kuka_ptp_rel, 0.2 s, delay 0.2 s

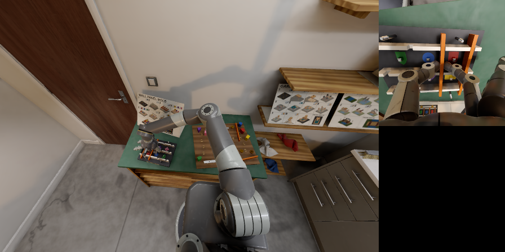R joints -10 85 66 91 -107 72 -2, 426 490 902, 2 9 -100, 15 98 10, 6, tips 0 -16 175, 30 126 156, 0 13 178, -30 126 156. Torso joints 932. Base. Camera 14 164 1793, 60 6 -79, 9 -100 0

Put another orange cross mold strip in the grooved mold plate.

PTP_REL {A1 0.91, A2 -1.94, A3 1.16, A4 1.45, A5 1.08, A6 1.24, A7 -0.51}
GRIP(33.4)
SET_thumb({thumb_x 0.0, thumb_y -9.7, thumb_z 0.0})
SET_index({index_x 0.0, index_y -1.3, index_z 1.3})
SET_middle({middle_x 0.0, middle_y 11.6, middle_z -0.1})
SET_ring({ring_x 0.0, ring_y -1.3, ring_z 1.2})
SET_torso({t1 -6.2})
